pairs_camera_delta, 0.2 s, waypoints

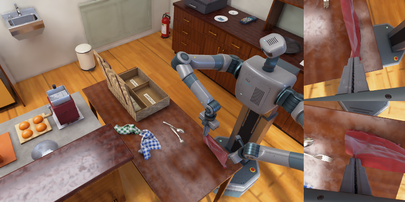R 352 216 1470, 2 69 72, 58 58 -57, 2. L 471 334 1342, -9 33 94, 84 -47 25, 2. Base. Camera 1403, -1 -70 -71

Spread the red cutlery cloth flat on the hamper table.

R: position x=-23 y=+34 z=+11 rotation rx=-0.3 ry=-0.1 rz=+0.1 grip=-2 | L: position x=-24 y=+34 z=+10 rotation rx=-0.3 ry=+1.2 rz=-0.5 grip=-2 | base forward=+0 left=+1 turn_left=+0.0
